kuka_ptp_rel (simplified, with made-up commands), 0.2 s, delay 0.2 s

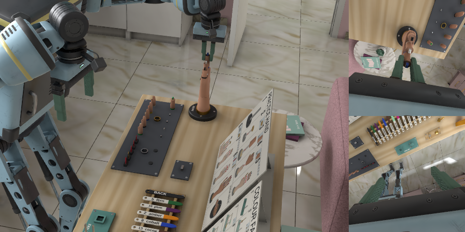R joints 125 59 -78 106 -70 115 -128, 401 -321 430, 0 0 -100, 0 -100 0, 110. L joints 92 62 -70 94 85 -100 -48, 483 403 234, -1 0 -100, -98 -20 1, 16. Torso joints 488. Base. Camera 1004 -1190 1100, -31 77 -56, 92 39 3

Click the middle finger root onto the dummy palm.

L: PTP_REL {A1 -0.45, A2 -0.01, A3 -0.14, A4 -0.04, A5 -0.25, A6 0.53, A7 -0.06}
L: GRIP(0.4)
